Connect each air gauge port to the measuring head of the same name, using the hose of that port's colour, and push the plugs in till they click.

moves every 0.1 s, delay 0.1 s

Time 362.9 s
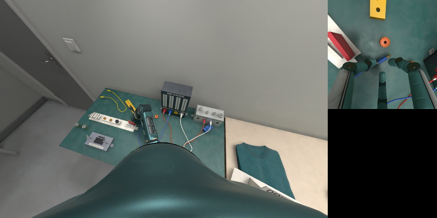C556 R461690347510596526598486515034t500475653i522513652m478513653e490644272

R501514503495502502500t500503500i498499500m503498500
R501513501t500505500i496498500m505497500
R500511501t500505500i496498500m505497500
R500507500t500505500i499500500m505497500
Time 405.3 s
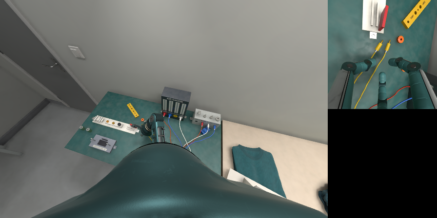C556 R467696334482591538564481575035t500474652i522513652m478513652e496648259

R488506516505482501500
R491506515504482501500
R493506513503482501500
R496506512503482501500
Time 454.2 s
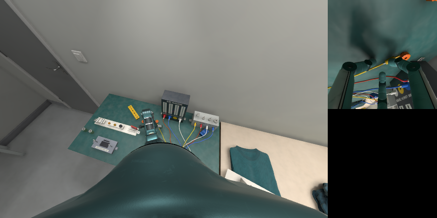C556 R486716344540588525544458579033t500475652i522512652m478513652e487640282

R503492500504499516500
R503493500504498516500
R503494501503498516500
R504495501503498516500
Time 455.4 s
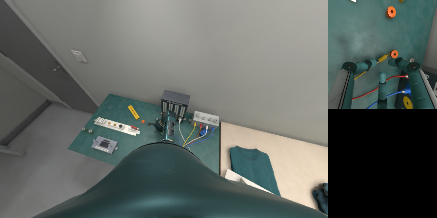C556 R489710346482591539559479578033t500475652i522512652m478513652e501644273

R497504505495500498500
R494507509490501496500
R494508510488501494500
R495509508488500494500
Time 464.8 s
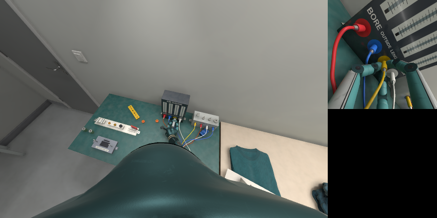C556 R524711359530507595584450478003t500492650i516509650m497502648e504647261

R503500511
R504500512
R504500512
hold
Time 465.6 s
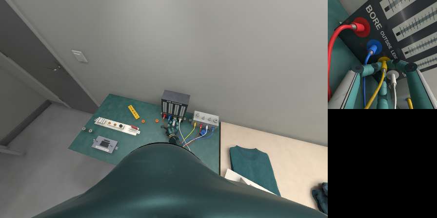C556 R524711361530507595584451478003t500492649i515509649m497502648e506647265

R501500505t500499498i491495496m499500498
R500500503t500486502i503502502m485509504
R500500501t500484503i505503503m482511505
R499500500t500485504i507504504m483510505
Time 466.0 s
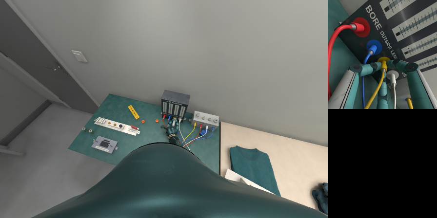C556 R524710360530507595584451478008t500488649i515509649m493504648e505647263

R499499500t500490503m493504502
R497494497496500501500i506504504
R497488494491500503500i506504503
R497485492487500504500t500499500
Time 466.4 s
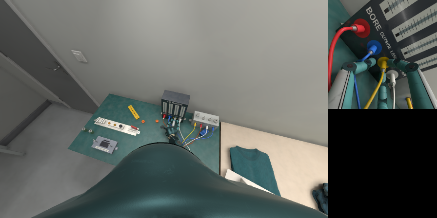C556 R523710359529510595584451479033t500472653i519511652m479512652e503648258

R497486491486500504500t500502500i500500499
R498488491485500504500t500503499i498499499m501500500
R498489491485500505500t500504499i497498499
R498490491485501505500t500503499
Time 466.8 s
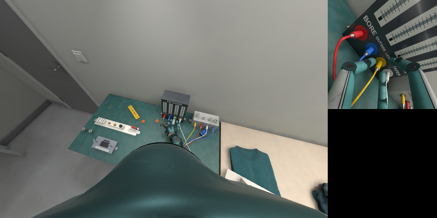C556 R522704355527530591587452489035t500473653i522513653m479512652e498649246

R497490491485501504500
R496488490485500504500t500502500
R496487490486500504500t500501500
R498491493490501503500
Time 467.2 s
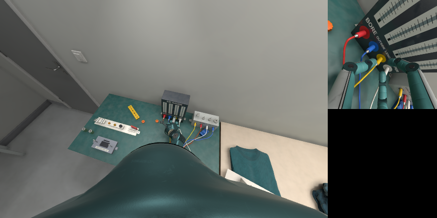C556 R520700351525551582590457499031t500476653i521512653m480512652e497649243

hold
hold
hold
hold
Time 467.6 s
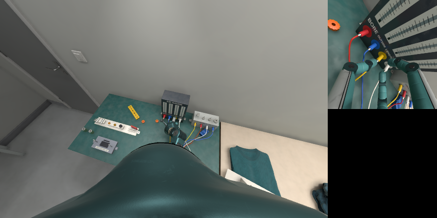C556 R520698349524559577591460502031t500476653i520512653m480512652e497649244

R500496500e500495500
R500488500e500488500
R500483500e500482500
R500483500e500482500
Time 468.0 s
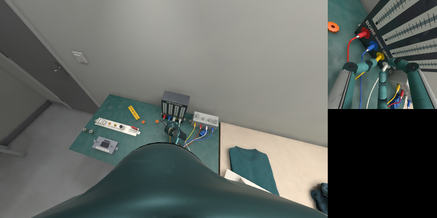C556 R520698349524559577591460502030t500476653i520512653m480512652e497649244

R500489500e500488500
hold
hold
hold
hold
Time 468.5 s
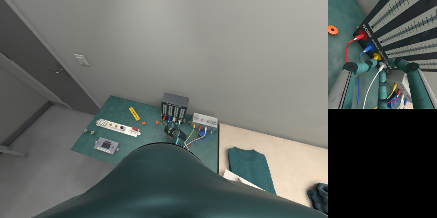C556 R520698349524559577591460502030t500476653i520512653m480512652e497649244

hold
B494500497
B484500491
B471500483
B461501476
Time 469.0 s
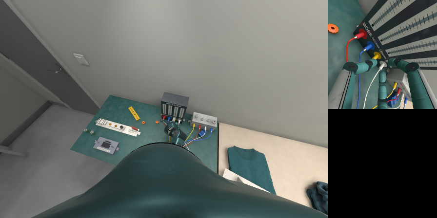C557 R520699348524559577591460502030t500476653i520512653m480512652e497649241

B451501471
R501498496 B444502469
B438502466
B435502464
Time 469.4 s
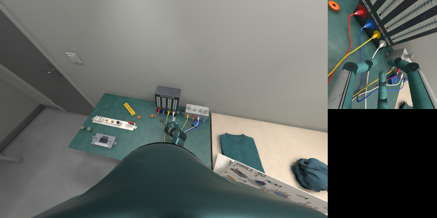C556 R520698349524559577591460502030t500476653i520512653m480512652e497649244

B434502464
B435502464
B437502465
B442502468
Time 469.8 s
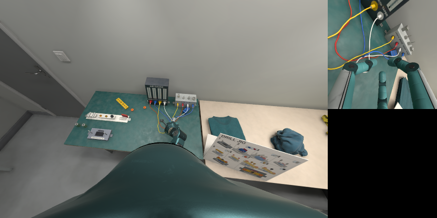C556 R520698349524559577592460502030t500476653i520512653m480512652e497649244

B450502473
B459501479
B469501485
R498502503 B481501490
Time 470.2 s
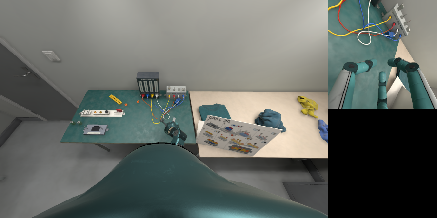C556 R520698349524558578592460502030t500476653i520512653m480512652e497649245

B493501496
hold
hold
R506498502498494495500t500495500i504503500m495503500 B500500500
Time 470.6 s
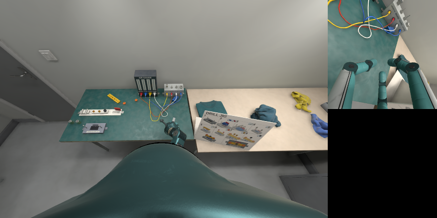C556 R520698349524559577592460502030t500476653i520512653m480512652e497649244

R512494501496489490500
R514492500495487489500m496502500
R513493501494486489500
R511495502494486488500
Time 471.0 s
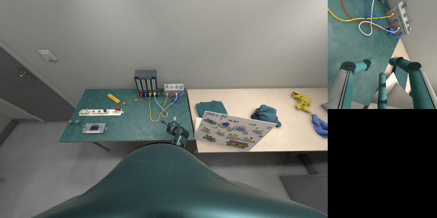C556 R523696349520560577585450516040t500472653i524514653m475514652e499649248

R508495503495486488500
R505495502495486489500
R503495501495486489500
R502495500495487488500
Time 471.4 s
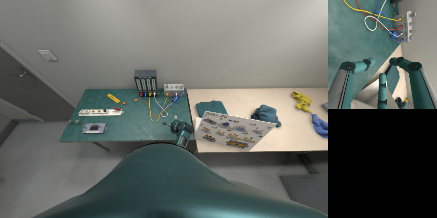C556 R527694349514563576570439537041t500471653i525514653m475514652e502649253

R500495501495487488500
R498496501496486489500
R498496502496486489500
R498496502495486489500
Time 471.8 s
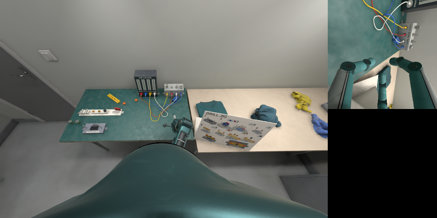C556 R527692350510566574549432554041t500471653i525514653m475514652e503648257

R498495501495486488500
R500495501496486488500
R502494501496486489500
R504493501495487489500
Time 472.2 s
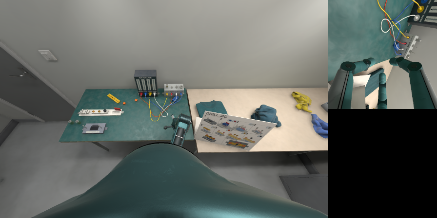C556 R526691350506570571524430567041t500471653i525514653m475514652e503647260

R507492502495487488500
R510491502496486488500
R512489502496486488500
R515488501495487488500
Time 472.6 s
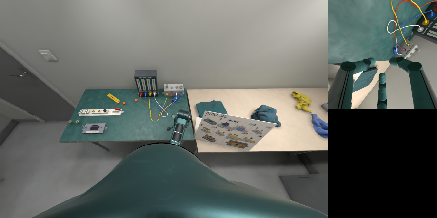C556 R529687351504574567498433574041t500471653i525514653m475514652e504647264

R516487500495487488500
R517486500496487488500
R517485499496487488500
R516484498496486488500
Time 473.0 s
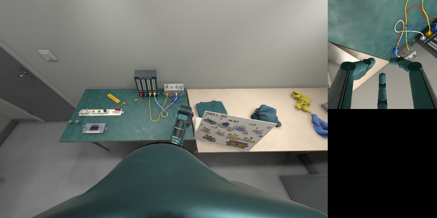C556 R536682351504578563472441575041t500471653i525514653m475514652e506645268

R513483497496486488500
R511483496496487488500
R508482495496487488500
R505481494496486488500
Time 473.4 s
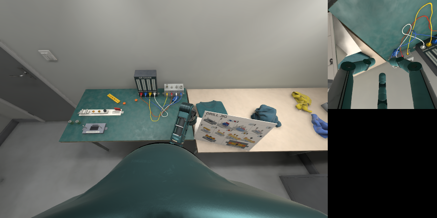C556 R542675349506581559447452570041t500471653i525514653m475514652e507644271

R503481492496486488500
R501481491495486488500
R501480490495486489500
R504476490494486489500
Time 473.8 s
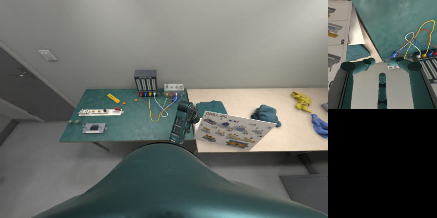C556 R543667346508583555426468559041t500471653i525514653m475514652e506645270

R509473491493487489500
R517470492492488489500
R525469493491488489500
R533471495490488490500
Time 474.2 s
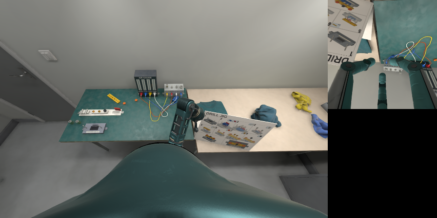C556 R546657342511586549413484547041t500471653i525514653m475514652e508643273

R539474496489489490500
R545478498488489490500
R548481500488489491500
R550485502488489492500
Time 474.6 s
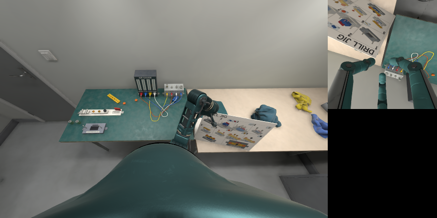C556 R561645339517591537405504532041t500471653i525514653m475514652e516638282

R551489503488490491500
R552492505488491491500
R553494506488491491500
R553497506488491491500
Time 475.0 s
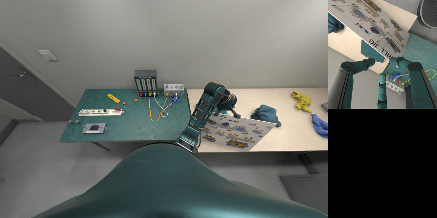C556 R586639340524595521403522513041t500471653i525514653m475514652e527631288

R552500506487491491500
R549505506487491491500
R545509504487491491500
R538515502487491491500
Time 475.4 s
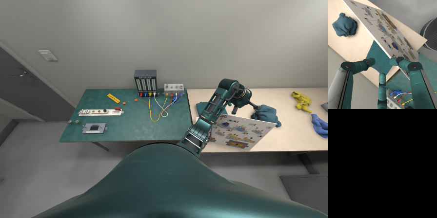C556 R607638341532594508405532496041t500471653i525514653m475514652e537622292

R530520500486491491500
R518523498487492491500
R509523497489493492500
R502516498493495495500
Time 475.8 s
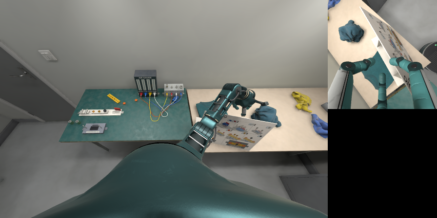C556 R623646340545589491413541475041t500471653i525514653m475514652e540619293

hold
hold
hold
hold
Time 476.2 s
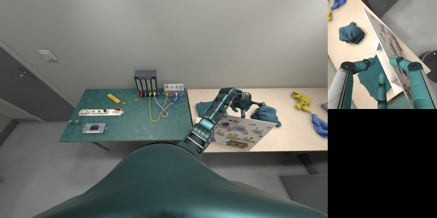C556 R624650340549586488416543468041t500471653i525514653m475514652e539621292

hold
R500500500
R501500499
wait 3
R499508496
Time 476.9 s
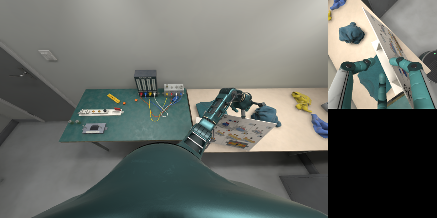C556 R624650340549587488416543468041t500471653i525514653m475514652e539621292

R498517493
R497524491501501500500
R498525491
R498522491
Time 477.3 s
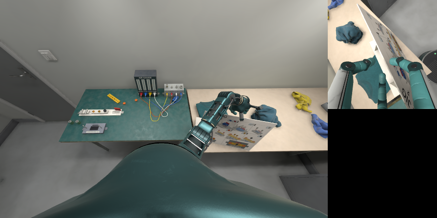C556 R624654338549587488415543468041t500471653i525514653m475514652e537624290

R498516494
R499509497
hold
hold
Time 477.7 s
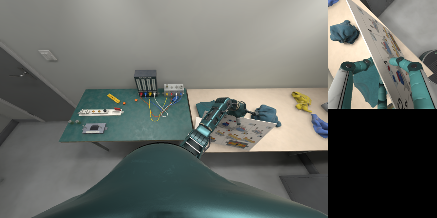C556 R623663334549587488415543469041t500471653i525514653m475514652e536627287

Rt500503500i497498500m502499500
Rt500505500i495497500m504497500
Rt500505500i495497500
Rt500505500i495497500m504497500
Rt500505500i495497500m504497500
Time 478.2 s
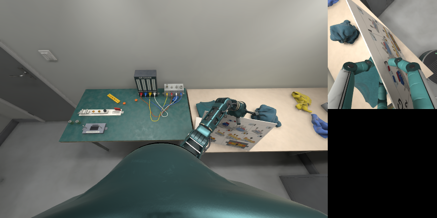C556 R623663334549587488415543469032t500476653i521512653m478513653e536627287

Rt500505500i495497500m504497500
Rt500505500i494497499m505497500
Rt500505500i494497499m505497500
Rt500505500i495497500m505497500
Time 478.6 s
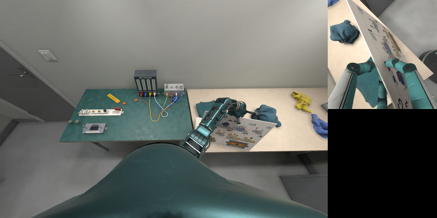C556 R623663334549587488415543469020t500482653i515509653m483510653e536627287

Rt500506500i496498500m505497500
Rt500506500i500500499m505497500
Rt500507499i500500499m505497500
Rt500503499m505497500
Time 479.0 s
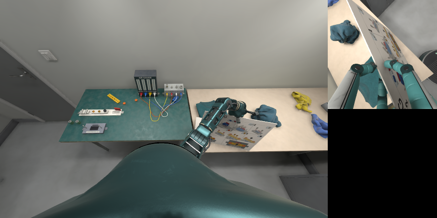C556 R623663335549587488415543469010t500487654i512507653m489506653e536627287

Rm505497500
Rt500504498i496497498m504498498
Rt500510495i489493494m509495493
Rt500515492i482490489m515491488
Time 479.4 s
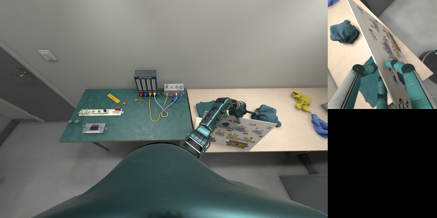C556 R623663334549587488415543469003t500491652i512507652m495503652e536627287

Rt500516492i481489488m516491488
Rt500515492
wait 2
R498498495
R497497489
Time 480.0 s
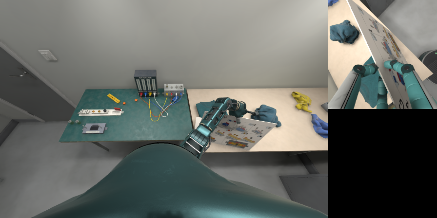C556 R623663334548587488415543469001t500492652i511507652m496502651e536627287

R496496484
R496495482
R496496484
R497497488
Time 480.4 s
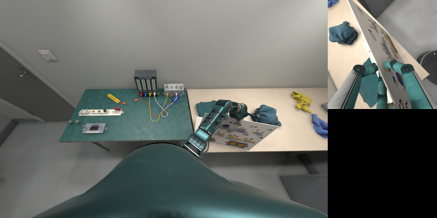C556 R621661329548587488415543469000t500492652i511506652m496503651e534631283

R499498493
hold
hold
hold
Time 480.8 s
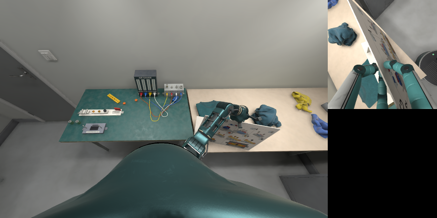C556 R621661325549587489415543469000t500492652i510506652m496503651e532633280

R500493500
R500485500
R500477500
R498473500
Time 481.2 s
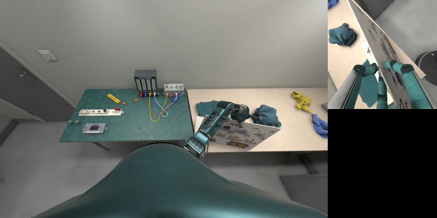C556 R621658325548587488415543469000t500492652i510506652m495503651e533632281

R495470500
R489470500
R480477500500499500500
R472487500
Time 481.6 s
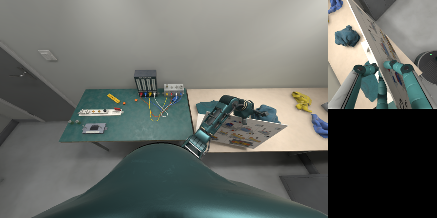C556 R619648325549587489415543469000t500492652i510506652m495503651e533631283

R467494500500498500500
R465497500500498500500
R465499499499498500500
R466499499499498500500
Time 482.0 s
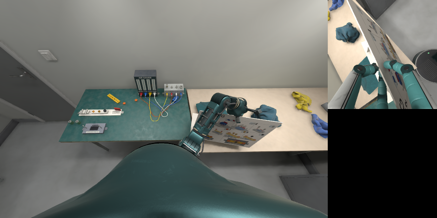C556 R606643326549587490416544467000t500492652i510506652m495503651e527635281

R466499500500498500500
R467499500500498501500
R466499500500498501500
R466499500500498500500
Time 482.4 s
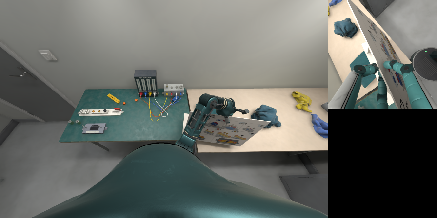C556 R591644326549587491417543464000t500492652i510506652m495503651e519639279

R466499500500498500500
R466499500500498500500
R466499500
R467499499500498500500
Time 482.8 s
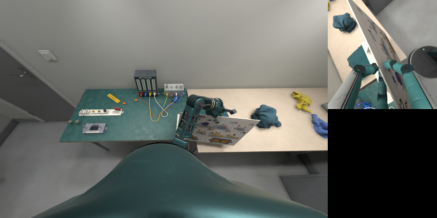C556 R577644326550587493419544462000t500492652i510506652m495503651e512642276

R467499500500498501500
R466499501500498501500
R466499502500498500500
R467499504499498500500
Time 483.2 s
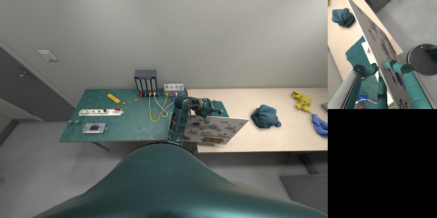C556 R562644327550587495420543459000t500492652i510506652m495503651e505643274

R467499506499498500500
R467499508500498500500
R467499509500498501500
R468499509500498501500
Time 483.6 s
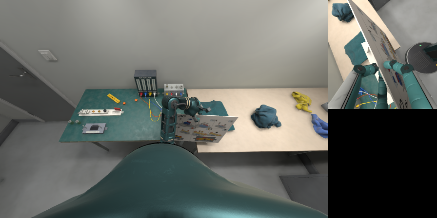C556 R550643329550586496421544457000t500492652i510506652m495503651e500644274

R468499509500498500500
R468499509500498500500
R467499508500498501500
R467499508500498501500
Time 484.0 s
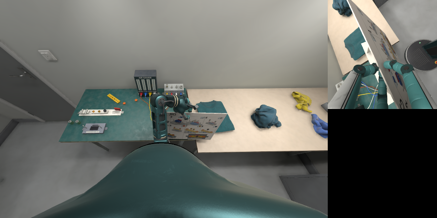C556 R534644334550586497423544454000t500492652i510506652m495503651e495643276

R468499508500498500500
R468498509500498500500
R467499509500498500500
R468499509500498500500
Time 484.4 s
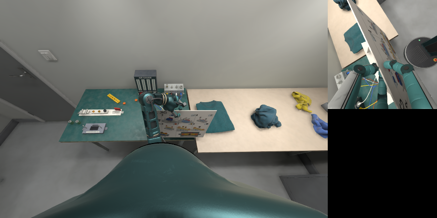C556 R520644338550587499424543452000t500492652i510506652m495503651e489642279

R468499509500498501500
R468498508500498501500
R470499507500498500500
R473499507
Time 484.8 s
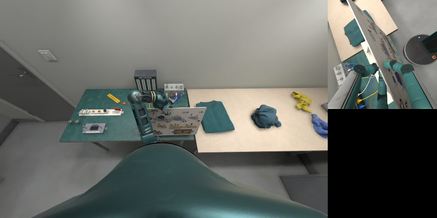C556 R508644341550587500425543450000t500492652i510506652m495503651e483639282

R477499506500499500500
R481499505500498501500
R490498503
hold
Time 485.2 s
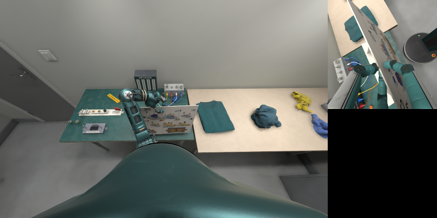C556 R497644345550587501427543448000t500492652i510506652m495503651e478637284

hold
hold
R500499499
R500500499
